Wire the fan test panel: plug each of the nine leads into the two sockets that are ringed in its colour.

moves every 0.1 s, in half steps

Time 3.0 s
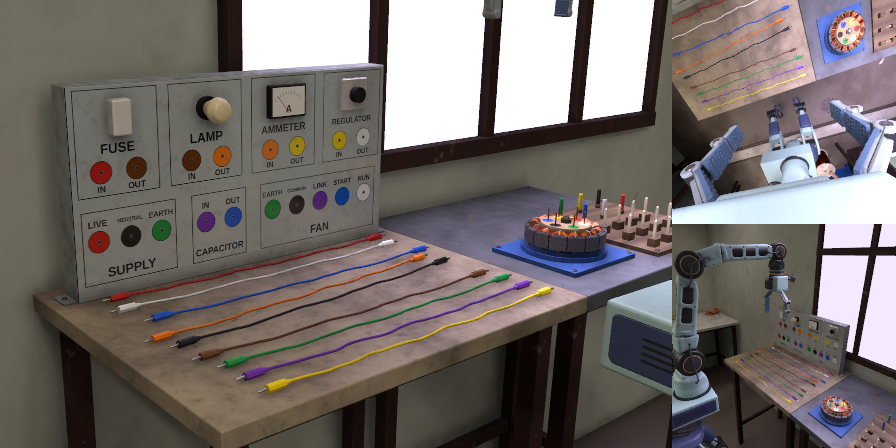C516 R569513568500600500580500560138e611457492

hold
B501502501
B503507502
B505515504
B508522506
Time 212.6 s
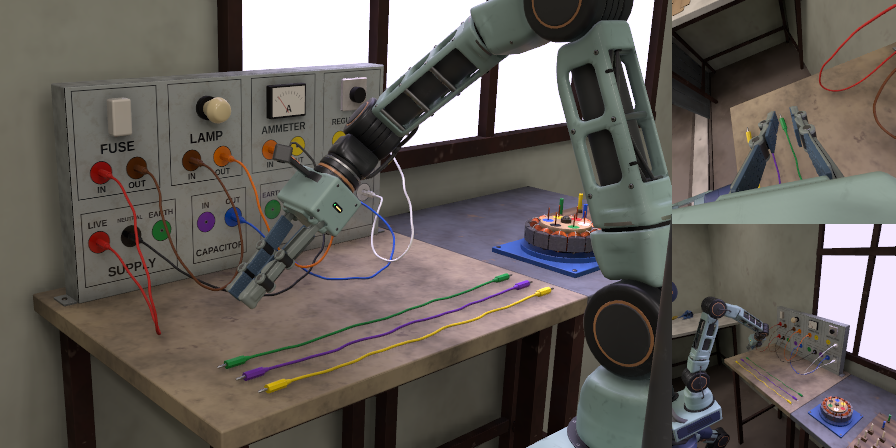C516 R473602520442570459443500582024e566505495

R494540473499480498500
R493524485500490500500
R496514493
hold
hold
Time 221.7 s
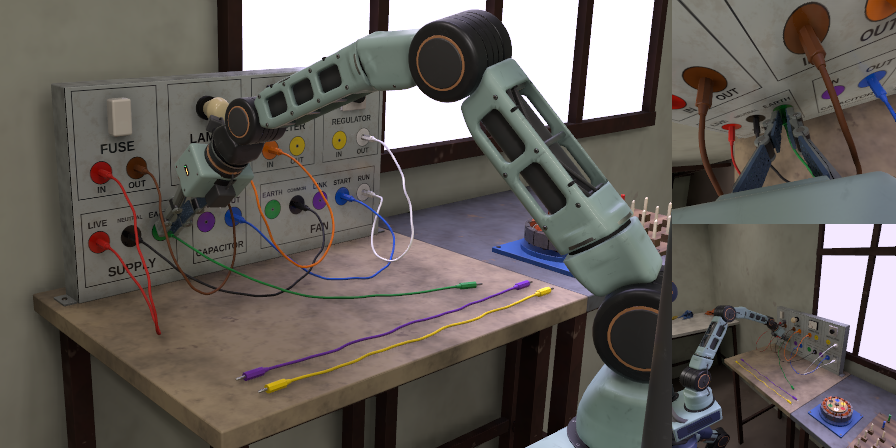C516 R435598586446569548575515564011e536521498

R501498498
R502498499
hold
R502498499500500500514
hold
hold
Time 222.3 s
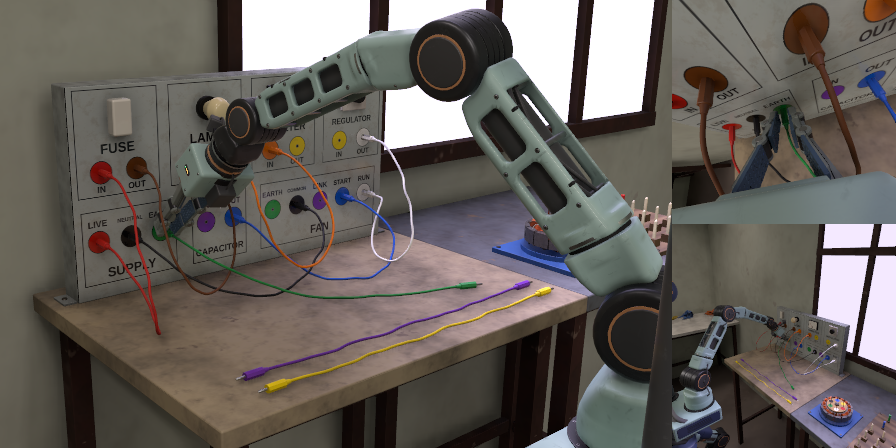C516 R435597586446569548575515564022e536521497

hold
hold
R503496497
R508492493
R516480485
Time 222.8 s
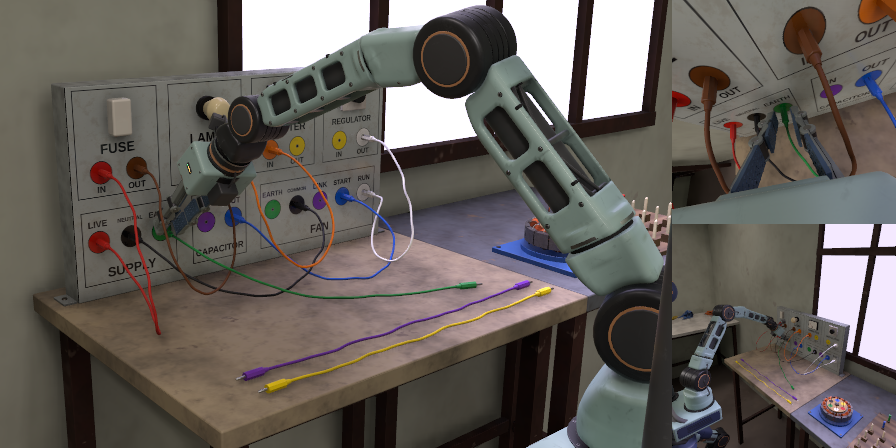C516 R436596584446569548575515564025e537520497

R527468477
R539448465
R549436456
R556428451
R558432451499502498500
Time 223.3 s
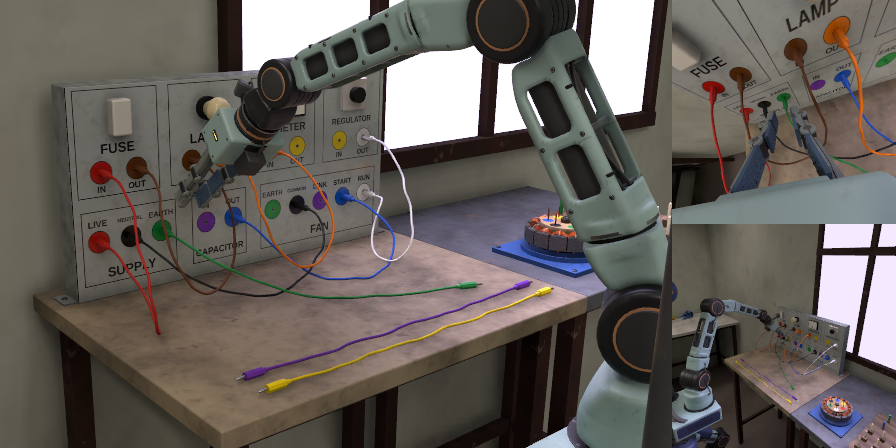C516 R448580574445568548575515564025e550509487

R556440458499510498500
R553454467499522498500
R552472484499530496500
R554486498501536496500e504496457
R557494508501538496500e497500463
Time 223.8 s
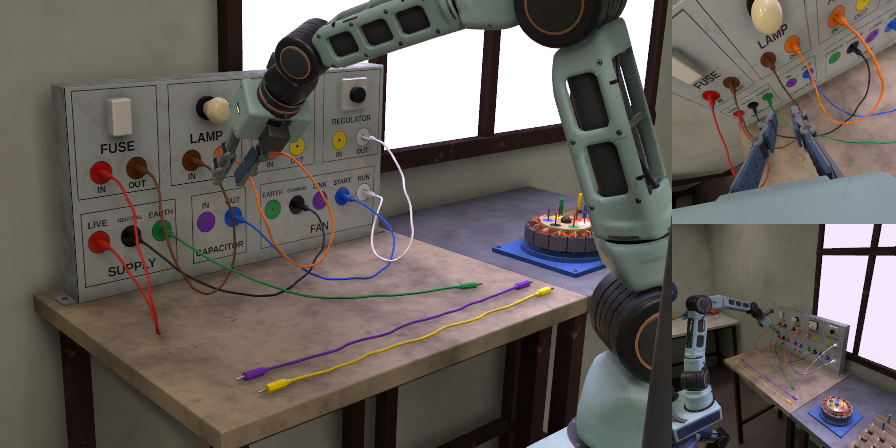C516 R463571568459569560588513545025e560504474

R559498507501538496500e495502470
R563500514501538496500
R563504514501538496500
R563508516501538496500
R566512518501538496500
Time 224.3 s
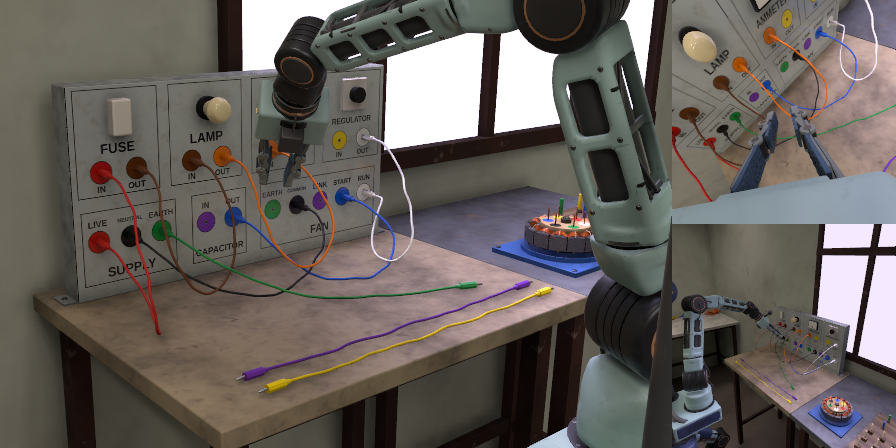C516 R480572572484570570599511511025e558504468

R572516518501538496500
R577520518499538496500
R579526520499536496500
R584530522499538496500
R584530522499538496500
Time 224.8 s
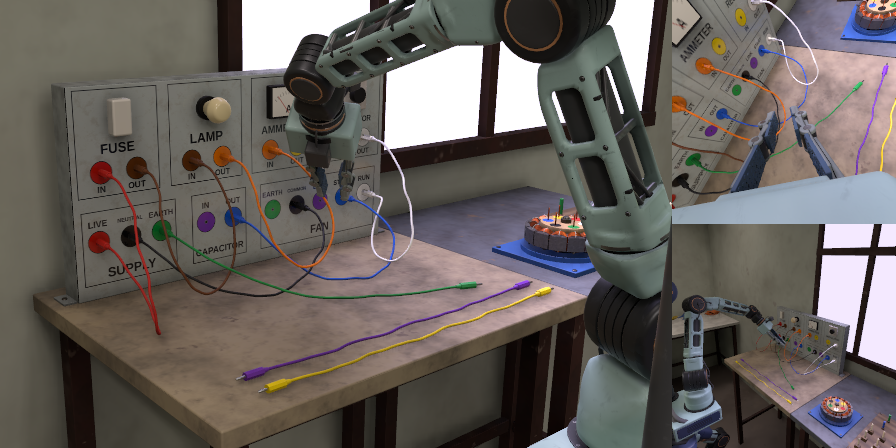C516 R502578577512570570597508476025e554506466

R582532521499536496500
R579530520499536496500
R579530518499538496500
R577532518497538497500
R575534521497536497500
